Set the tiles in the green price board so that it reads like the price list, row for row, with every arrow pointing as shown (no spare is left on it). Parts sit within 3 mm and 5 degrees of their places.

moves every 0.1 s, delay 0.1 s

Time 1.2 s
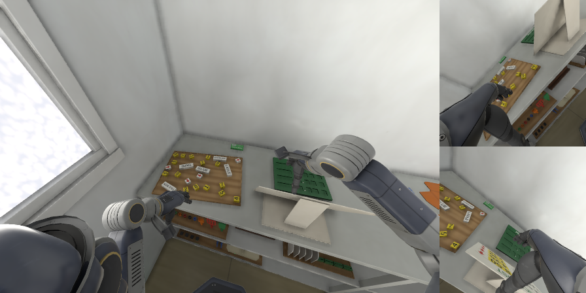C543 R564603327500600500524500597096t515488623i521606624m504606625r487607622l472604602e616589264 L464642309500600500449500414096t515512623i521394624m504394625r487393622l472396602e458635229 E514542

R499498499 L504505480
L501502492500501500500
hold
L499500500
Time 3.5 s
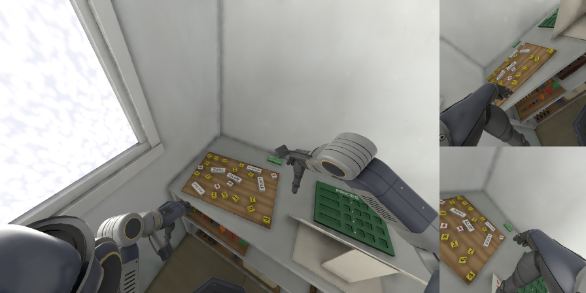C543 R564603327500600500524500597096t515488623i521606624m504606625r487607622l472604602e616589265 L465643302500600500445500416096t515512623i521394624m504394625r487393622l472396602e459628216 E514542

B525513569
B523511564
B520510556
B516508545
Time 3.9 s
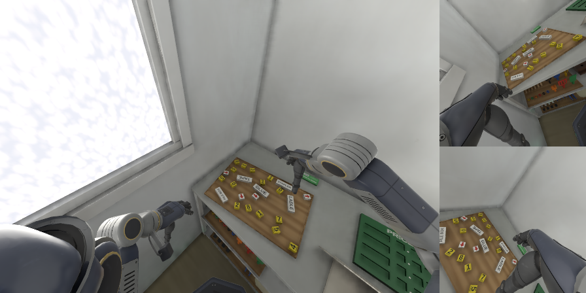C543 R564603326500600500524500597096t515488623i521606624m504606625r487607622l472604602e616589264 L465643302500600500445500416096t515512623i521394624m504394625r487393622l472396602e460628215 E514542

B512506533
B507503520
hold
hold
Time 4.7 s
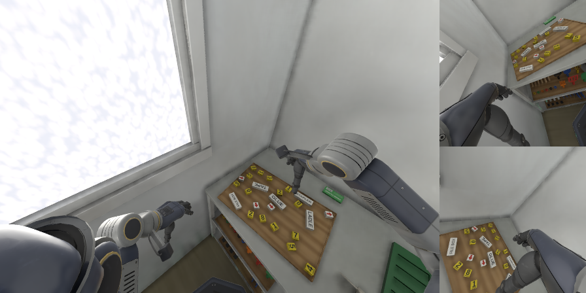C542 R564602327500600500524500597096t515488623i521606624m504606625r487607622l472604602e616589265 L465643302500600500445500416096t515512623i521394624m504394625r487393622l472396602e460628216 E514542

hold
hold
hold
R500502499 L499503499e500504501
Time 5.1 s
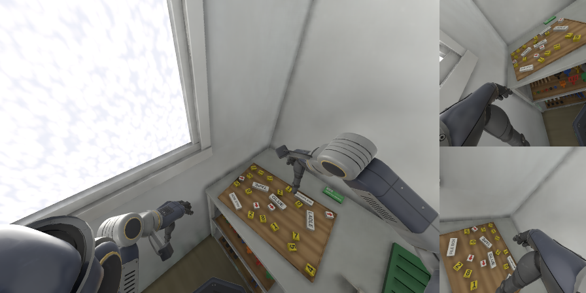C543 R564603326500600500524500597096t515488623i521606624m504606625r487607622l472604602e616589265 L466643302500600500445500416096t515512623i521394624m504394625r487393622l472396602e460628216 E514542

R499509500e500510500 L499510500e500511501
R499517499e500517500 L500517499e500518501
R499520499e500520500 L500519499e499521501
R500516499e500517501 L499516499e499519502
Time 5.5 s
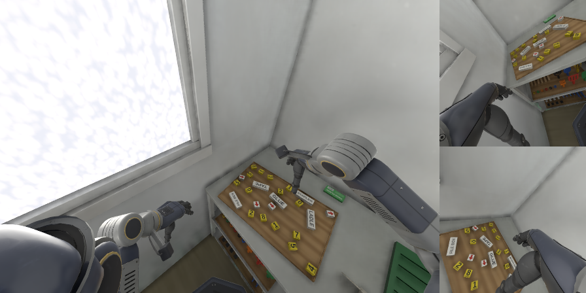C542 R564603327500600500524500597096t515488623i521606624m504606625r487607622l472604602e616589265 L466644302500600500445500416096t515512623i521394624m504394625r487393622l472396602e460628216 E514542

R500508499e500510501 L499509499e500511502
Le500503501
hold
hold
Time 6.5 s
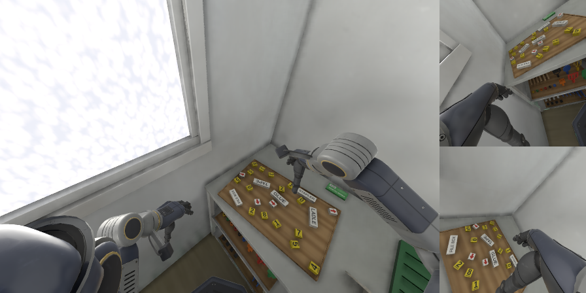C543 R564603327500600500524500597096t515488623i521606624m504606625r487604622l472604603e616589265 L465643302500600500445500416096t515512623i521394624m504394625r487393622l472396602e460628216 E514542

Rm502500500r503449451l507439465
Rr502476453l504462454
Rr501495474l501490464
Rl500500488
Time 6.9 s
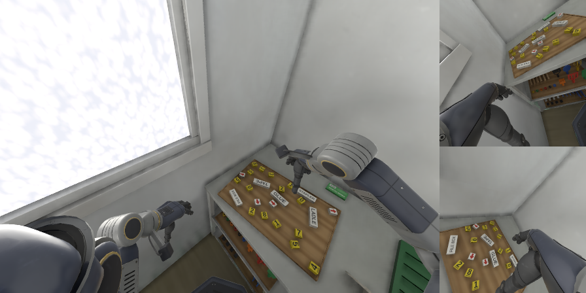C543 R564603326500600500524500597096t515488623i523606624m506606625r490540576l479538575e616589265 L465643302500600500445500416096t515512623i521394624m504394625r487393622l472396602e460628216 E514542

Rl501500498
Rr500500499l501500498 E489502
Rl500501497 E465506
E432511
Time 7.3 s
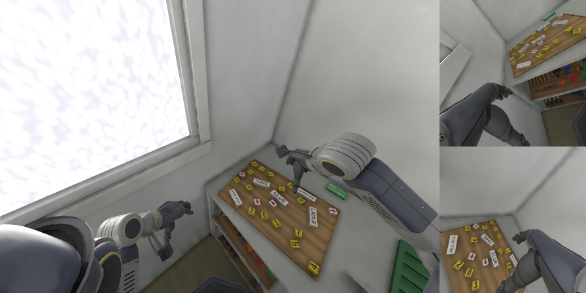C543 R563603327500600500523500597096t515488623i523606624m506606625r490540567l479538562e616589266 L465643302500600500446500416096t515512623i521394624m504394625r487393622l472396602e460628215 E513542

Rl500501499 E400517
E375521
E361524
E360524
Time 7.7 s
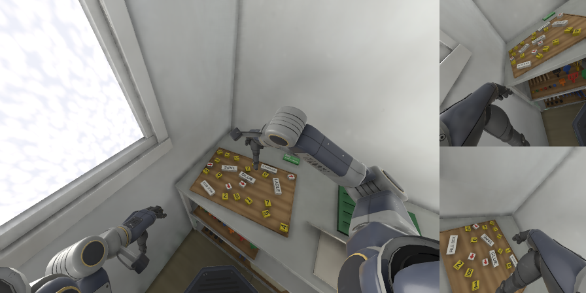C546 R524601343500600500487500599096t515488623i523606624m506606625r490540566l478539560e595587305 L441642284500600500480500402096t515512623i521394624m504394625r487393622l472396602e468627202 E492545

E374521
E400517
E435511
hold
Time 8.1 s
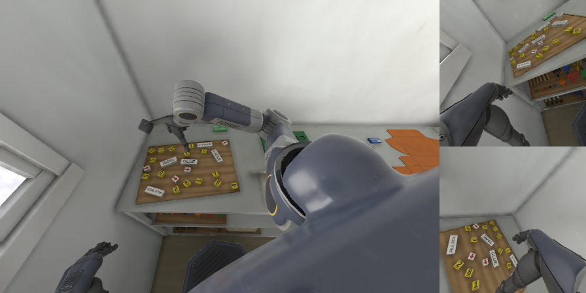C552 R460599338500600500436500577096t515488623i523606624m506606625r490540566l478539560e541585344 L422640245500600500535500406096t515512623i521394624m504394625r487393622l472396602e488625189 E460551

hold
hold
hold
hold
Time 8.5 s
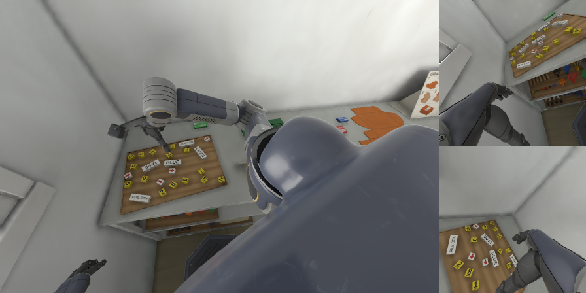C553 R448599333500600500427500569096t515488623i523606624m506606625r490540566l478539560e527585348 L421640235500600500546500411096t515512623i521394624m504394625r487393622l472396602e493625188 E453552

hold
R498510495501509499500t500502501i501497501m500498500e494490503
R495522491501519499500t500510501i501487501m500490500e486482505
R492531488502525498500t500511501i500485501m500488500e474475505
R491536487502529497500t500514501i500488500m500488500e462476501
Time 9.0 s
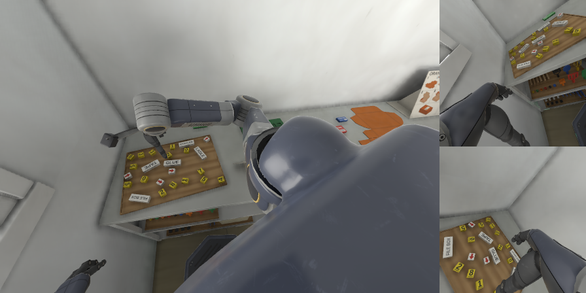C553 R446606331501600500441501581090t515494624i524597626m506600625r490540566l478539560e524581349 L421640235500600500546500411096t515512623i521394624m504394625r487393622l472396602e493625188 E453552

R491538487502531497500t500512500i500490500m500488500e455479496
R491538487501532497500t500512500i500489500m500488500e452485490
R491539487501532497500t500512500i500489500m500488500e453490486
R491539487501531497500t500501500i500501500m500496500e455494482
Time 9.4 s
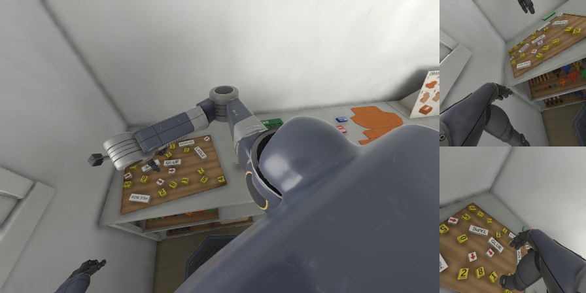C553 R442623326507600501484500599060t515509624i524582626m506585625r490540566l478539560e506573348 L421640235500600500546500411096t515512623i521394624m504394625r487393622l472396602e493625188 E453552

R491539487500531497500t500510499i500496499m500496499r500500499l501500499e459497480
R492540487499531497500t500501500i500496500m500497500r500501500l501500500e463501478
R492541488499531497500t500504500i500495500m500495500e464502475
R491541488499531498500t500503500m500498500e469510474
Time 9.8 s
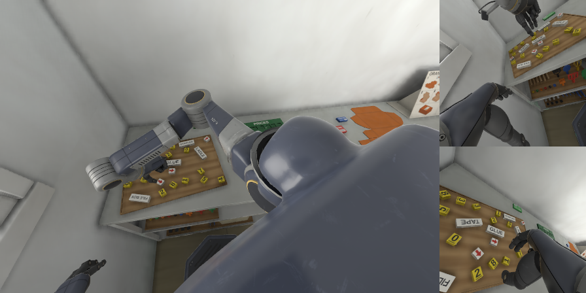C553 R439641320512599496530500595048t515516624i524577625m506579625r490540566l479539559e488571339 L421640235500600500546500411096t515512623i521394624m504394625r487393622l472396602e493625188 E453552

R491542489499531498500t501518497i499492499m500493498r500500498l500500498e477523474
R493542490498529498500t500502500i500499500m500499500r500499500l499500500e482530474
R495537492498522499500i500501500l500500501
R497529495499515500500t499492501r500500501l500500501 L501499500
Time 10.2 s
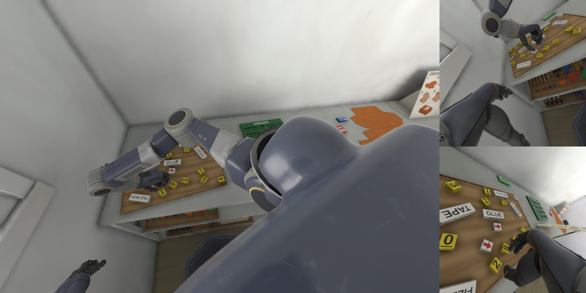C553 R435659315513599489568500573035t516524624i523573625m506575624r490540565l478539559e477580328 L421640235500600500546500411096t515512623i521394624m504394625r487393622l472396602e493625188 E453552

R499517497500508500500
R500507499
hold
hold
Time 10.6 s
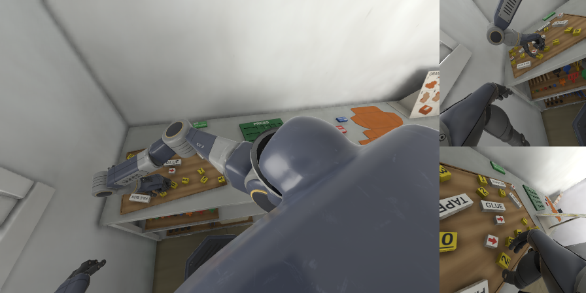C553 R434666314512598487575500566043t515518624i524576625m506576625r490540566l478539560e475586323 L421640235500600500546500411096t515512623i521394624m504394625r487393622l472396602e493625188 E453552

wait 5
R501499501
hold
hold
hold
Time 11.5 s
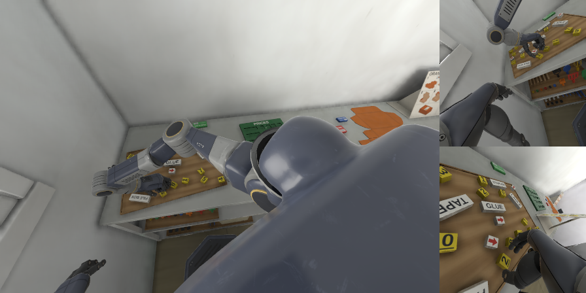C553 R434666315512599487575500566043t515518624i524576625m506576625r490540566l478539560e475585323 L421640235500600500546500411096t515512623i521394624m504394625r487393622l472396602e493625188 E453552

R501506499
R502512499
R502512499
R501509500
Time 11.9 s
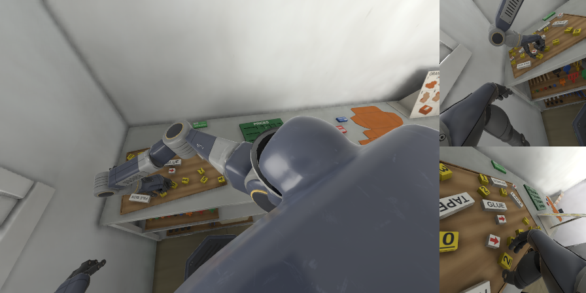C553 R434668314512599487575500566043t515518624i524576625m506576625r490540566l478539560e475587322 L421640235500600500546500411096t515512623i521394624m504394625r487393622l472396602e493625188 E453552

hold
R501501499
hold
hold
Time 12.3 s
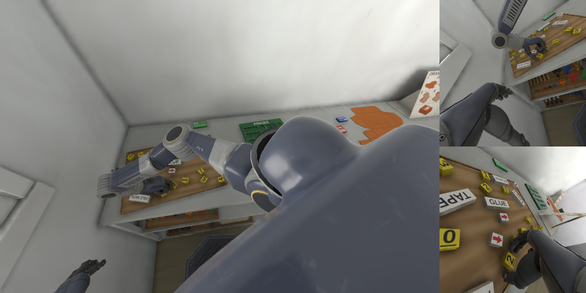C553 R434671314512598487575500566043t515518624i524576625m506576625r490540566l478539560e475588321 L421640235500600500546500411096t515512623i521394624m504394625r487393622l472396602e493625188 E453552

R501499500499499500500t500504500i500496500m500496500
R501500501t500512500i500488500m500488500
hold
Rt500505499i500498499m500498499
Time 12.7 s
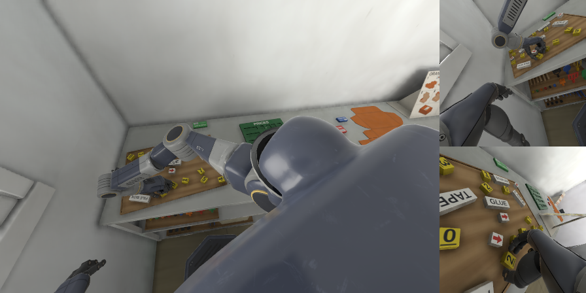C553 R434671315512598486575500567035t515522624i524571626m506572625r490540566l478539560e475588321 L421640235500600500546500411096t515512623i521394624m504394625r487393622l472396602e493625188 E453552

Rt501516496i499493498m500494498r500500498l501500498
R501499499t503527490i498487496m500488495r500500497
R501496499t504533486i498482494m499483493l501500497
R501493500t504532486i498482494r500500497
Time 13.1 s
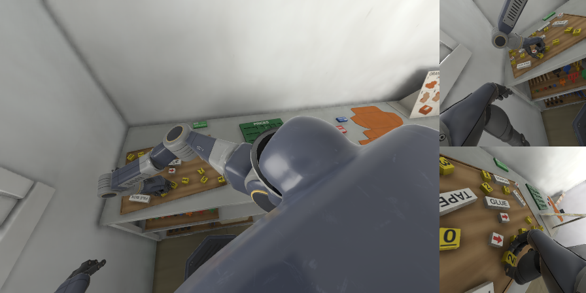C553 R434671315512598486575500567021t515530624i524566625m506566625r490540564l479539558e475588321 L421640235500600500546500411096t515512623i521394624m504394625r487393622l472396602e493625188 E453552

R501487500i498481494m499483493r500500497l501500497
R503483501t504530487i497482494m500484493r500500497e503489509
R517482508500502501500t503527489i498484495m500485494r500500497l500500498e513489521
R533483515500504500500t503525491i498486495m500487495r500500497l500500498e528492532
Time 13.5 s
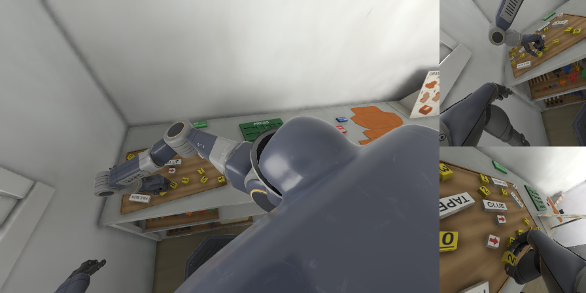C553 R435666315512598486575500567020t515531624i524565625m506566624r490540561l479539555e476586324 L421640235500600500546500411096t515512623i521394624m504394625r487393622l472396602e493625188 E453552

R546487522500505500500t502522492i499487496m500489496l500500498e540495537
R553491526500505500500t502520493i498488496r500501498l500501498e547496536
R556494527500505500500t502518494i498489497m499490496e552496532
R556495526500505499500t502517494i498490497m499491496l500501499e554495527
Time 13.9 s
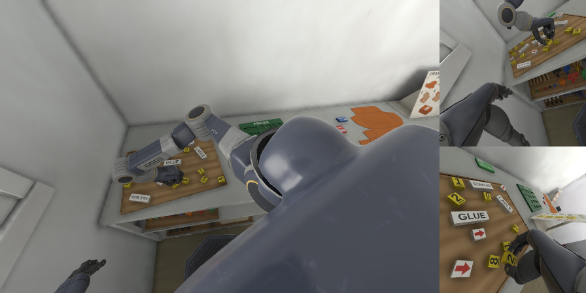C553 R452660324510599486579501561021t515530624i524565625m507566625r491540558l479540553e492583339 L421640235500600500546500411096t515512623i521394624m504394625r487393622l472396602e493625188 E453552

R556496526500506499500t502517495m499491497r499501499l500501499e554493522
R556497526500506499500e555492517
R556498526500506500500t502520494i499489497m500490497r499501499l500501499e555490512
R556498526500506500500e556487508
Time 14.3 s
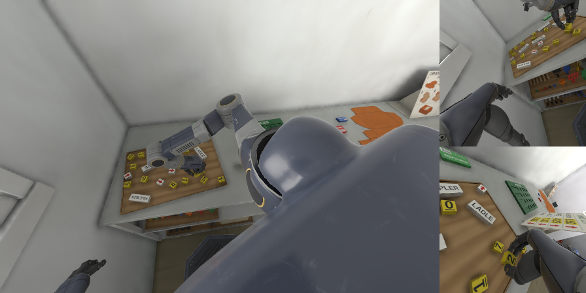C553 R477659335509598485584501555021t515529624i523565625m506565625r490541557l478541551e516580349 L421640235500600500546500411096t515512623i521394624m504394625r487393622l472396602e493625188 E453552

R556499526500506499500e554487503
R555499527500505499500t502519494i498490497m499491496r500502499e552485499
R555499527500505499500e550484495
R555499526500506500500t502517495i499491498e549486490
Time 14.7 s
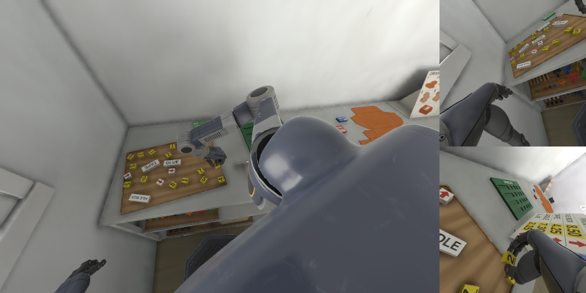C553 R501659347507598484588501547021t515529624i524565625m507565625r490542556l478542551e541574350 L421640235500600500546500411096t515512623i521394624m504394625r487393622l472396602e493625188 E453552

R555499526501506500500m500492497e547485487
R556500526501505499500e541483486
R555500526500505499500e535485485
R555500526500506500500e533487483
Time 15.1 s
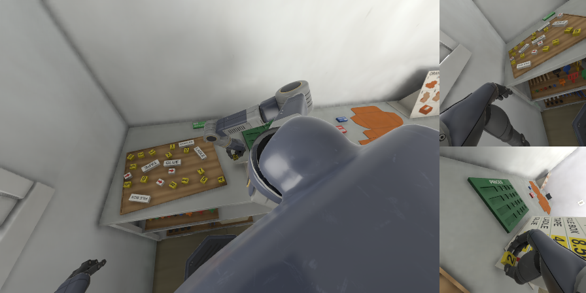C553 R525659359506598484592501540021t515529624i524565626m506565625r490543556l478542551e561567345 L421640235500600500546500411096t515512623i521394624m504394625r487393622l472396602e492625188 E453552

R555501526501506500500t501516495i499492497m499493497e529489483
R555502526501506500500t501515495i499493497
R555502526500505500500t501514496i499493498
R555502526500505500500t502517495i498492498e515498488
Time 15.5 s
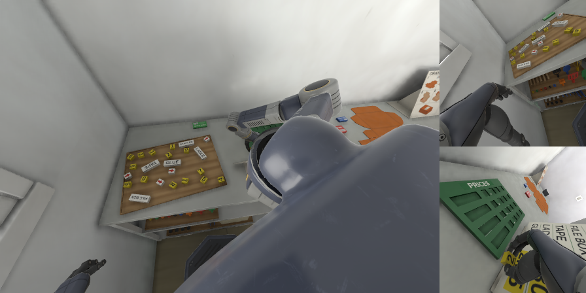C553 R549660371504598483595501531021t515529624i524565625m506565625r490543556l478542551e574563337 L420640236500600500546500411096t515512623i521394624m504394625r487393622l472396602e492625188 E453552

R554504525501506499500t502522493i498490497m500490496e511501491 Le500500500
R552506524501505499500i498489497e507506494
R543509519500504500500t502523493i499488497m500489496 Le499502500
R531509514501503500500t502522493
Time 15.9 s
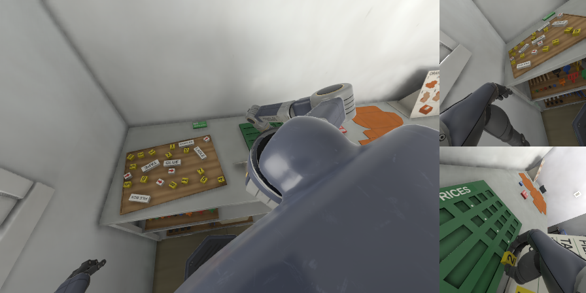C553 R573662382503598482597501524021t515530624i523565625m506565625r490543556l478542551e579563333 L420640235500600500546500411096t515512623i521394624m504394625r487393622l472396602e492625188 E453552

R515510506
R504509501t502520494i498489497m500490496e500515499
R499506499t502518494i498490497e502514496
R500503499t502517495i499491497m499491497e501511498
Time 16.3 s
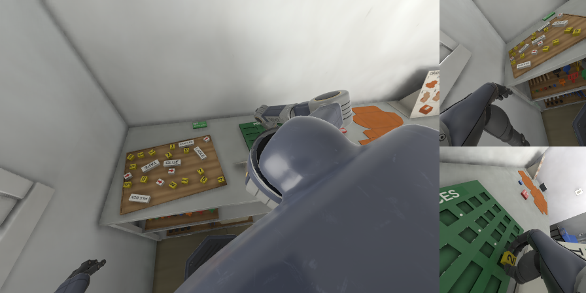C553 R581667386503598483598501521021t515530624i524565626m506565625r490543556l478542551e579568332 L420640235500600500546500411096t515512623i521394624m504394625r487393622l472396602e492625188 E453552

R500501499t502516495m499492497
Rt502515496i499492498
hold
hold
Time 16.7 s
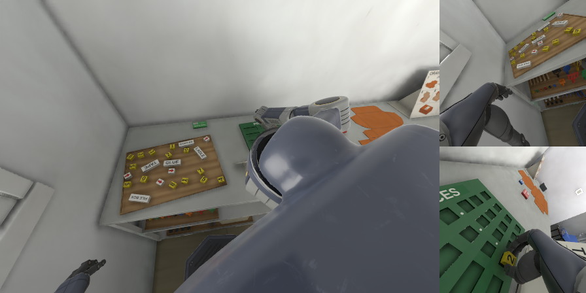C553 R581668386503598483598501521021t515529624i524565625m506565625r490543556l478542551e580571331 L420640235500600500546500411096t515512623i521394624m504394625r487393622l472396602e492625188 E453552

hold
Rt501515496
hold
R499499498
hold
Rt501514496i499493498m500494498
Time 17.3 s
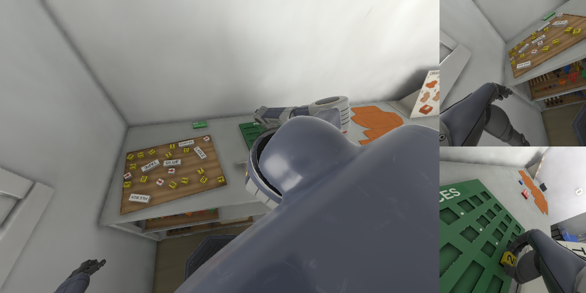C553 R581668386503598483598501521021t515529624i524565626m506565625r490543556l478542551e580571331 L420640235500600500546500411096t515512623i521394624m504394625r487393622l472396602e492625188 E453552

hold
hold
R499501498500501500500
R499503498
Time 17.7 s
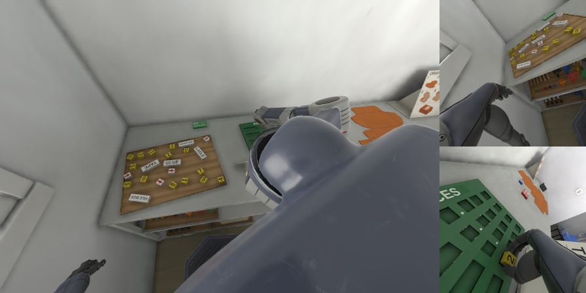C553 R581668386503598483598501521021t515529624i524565626m506565625r490543556l478542551e580571331 L420640235500600500546500411096t515512623i521394624m504394625r487393622l472396602e492625188 E453552

R499505498
R500505499
R500504499
R500503499
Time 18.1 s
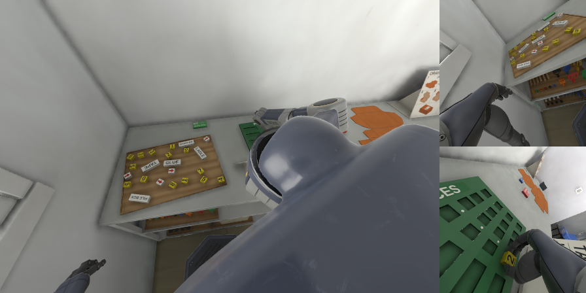C553 R581670386503598483598501520021t515529624i524565626m506565625r490543556l478542551e579573331 L420640235500600500546500411096t515512623i521394624m504394625r487393622l472396602e492625188 E453552

hold
hold
Rt501515496m500493497
hold
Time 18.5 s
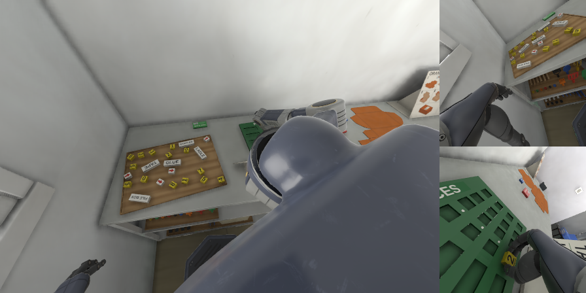C553 R581671386503599483598500520021t515529624i523565625m506565625r490543556l478542551e579573332 L420640236500600500546500411096t515512623i521394624m504394625r487393622l472396602e492625188 E453552

Rt501511497i500495499m500494498
Rt500504499i500498499m500498499
R499500498t500499500i500501500m500501500
Rt500498500i500503500m500503500
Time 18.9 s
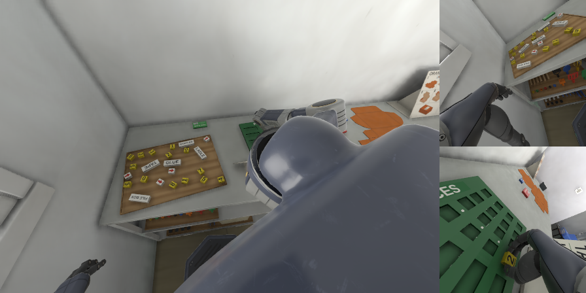C553 R581671386503599483598500520023t515528624i524565625m507565625r490543556l478542551e579573332 L420640236500600500546500411096t515512623i521394624m504394625r487393622l472396602e492625188 E453552

Rt500497500i500504500m500504500
R500499498t500496500i500505500m500504500
R500495498t500492500i500511501m500508501r500498504l500498504
R497485497500499500500i500512501r500499504l500499503
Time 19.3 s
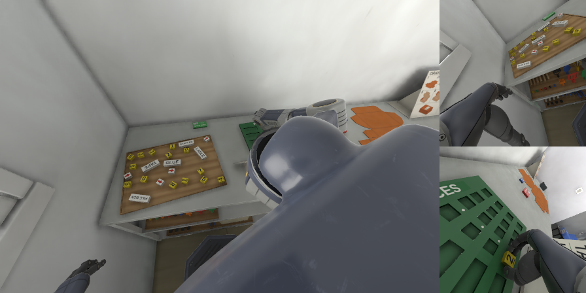C553 R581670386503598483598501520031t514524625i524569625m507570625r490543556l478542551e579573331 L420640235500600500546500411096t515512623i521394624m504394625r487393622l472396602e492625188 E453552

R490477494500497500500i500506500r500498507l501498506
R474477486501493500500i500500499r500500504e506480497
R458483479502488500500i500498500r500500504l500500503e503483499
R449489475502485501500r500500502l500500502e498489503
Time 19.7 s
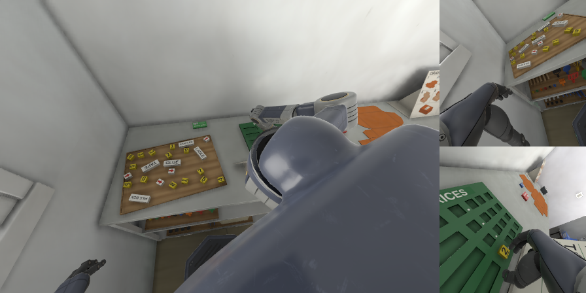C553 R573662382504599484596500528043t514518625i524576625m507576626r490541563l479539557e581567330 L420640235500600500546500411096t515512623i521394624m504394625r487393622l472396602e492625188 E453552

R446493474502485501500r500500502e495492506
R446495474502485501500e491497509
R446496474501485501500r500499501l501500501e487501512
R446498474501484501500r500499501e482505515
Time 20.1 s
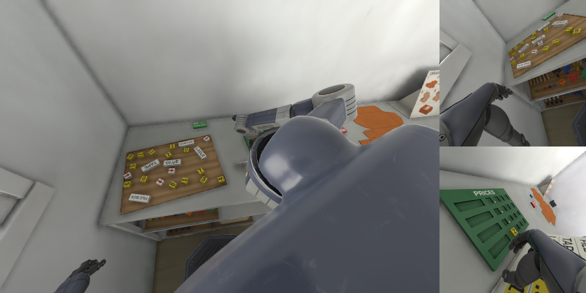C553 R550659371506599489587500549043t514518625i524576626m507576626r490541565l478539558e580564333 L420640235500600500546500411096t515512623i521394624m504394625r487393622l472396602e492625188 E453552

R446499473501484502500e479507516
R446499473502485502500e475511517
R447500474502485502500e469513518
R447501474501484502500e466515517
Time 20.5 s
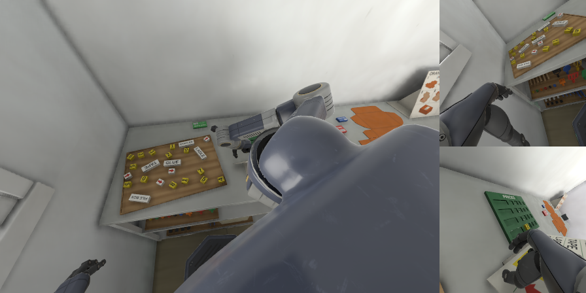C553 R526659360507600493573500568043t514518625i524576626m507576626r490540566l479539559e570566340 L420640236500600500546500411096t515512623i521394624m504394625r487393622l472396602e492625188 E453552

R447501474501484502500e462516516
R447502473501485502500e458516515
R447502473501485502500e455517512
R447503474501485502500e453516509
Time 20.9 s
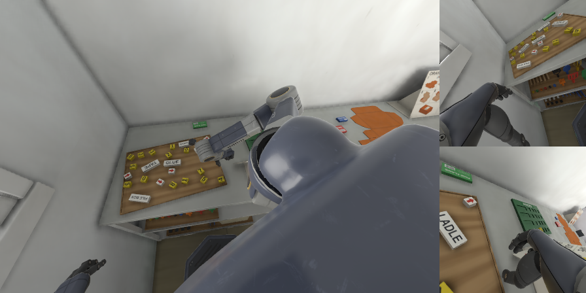C553 R503660349505600496555500584043t514518625i524576626m507576626r490540566l479539559e554573347 L421640236500600500546500411096t515512623i521394624m504394625r487393622l472396602e492625188 E453552

R447504474501484502500e452517505
R447504474501484502500e452516501
R448505474501485503500e453514498
R449507475501485503500e454512495
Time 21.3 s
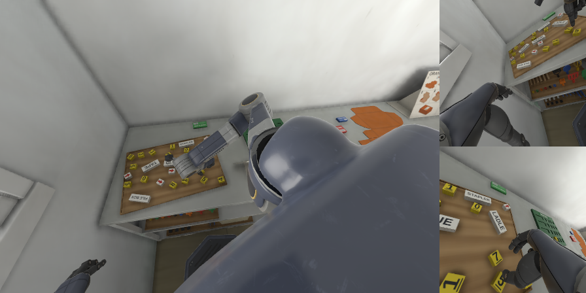C553 R479662339504600499533500594043t514518625i524576626m507576626r490540566l479539559e533581350 L421640235500600500546500411096t515512623i521394624m504394625r487393622l472396602e493625188 E453552

R452509476501486502500e457512492
R462509481500489502500e468509492
R475510487500492502500e478506493
R488507494
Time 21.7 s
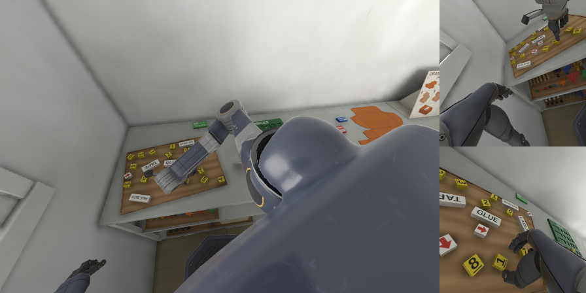C553 R461666330501600500515500599043t514518625i524576626m507576626r490540566l479539559e514586347 L421640235500600500546500411096t515512623i521394624m504394625r487393622l472396602e493625188 E453552

R497504498
hold
R501500500500500500500
hold
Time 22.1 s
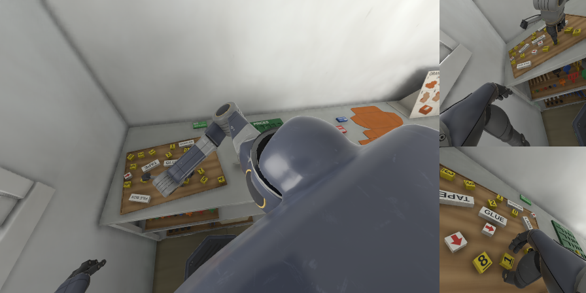C553 R459668329500600500513500599043t514518625i524576626m507576626r490540566l479539559e511587345 L421640235500600500546500411096t515512623i521394624m504394625r487393622l472396602e493625188 E453552

hold
hold
hold
R502500500
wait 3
